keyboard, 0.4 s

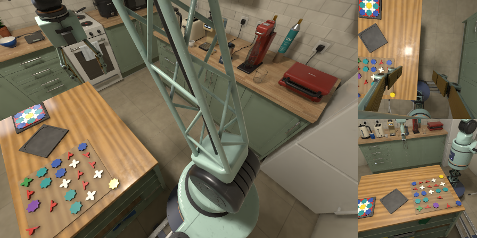R -422 427 572, 0 100 1, 78 -1 62, 109. Base. Camera 821, 0 81 58, 100 0 0

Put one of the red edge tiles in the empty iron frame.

> a27 f39 s86 e3 x69
